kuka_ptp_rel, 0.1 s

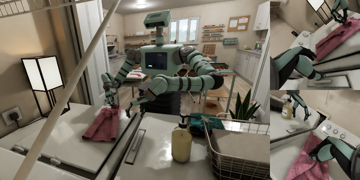R joints 24 26 -16 111 70 -85 40, 475 -110 89, 0 35 -94, 89 42 16, 0, tips 11 31 105, 18 38 104, 2 40 106. L joints 54 50 -49 95 82 -57 21, 549 119 116, 12 -12 -99, -69 70 -17, 53, tips 13 -7 104, 18 -72 105, 4 -72 105. Torso joints 344. Base. Camera 1015 464 470, -76 -55 -35, -57 82 -6

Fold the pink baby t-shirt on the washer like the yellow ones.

R: PTP_REL {A1 0.06, A2 0.23, A3 0.36, A4 -1.01, A5 0.81, A6 0.44, A7 -0.54}
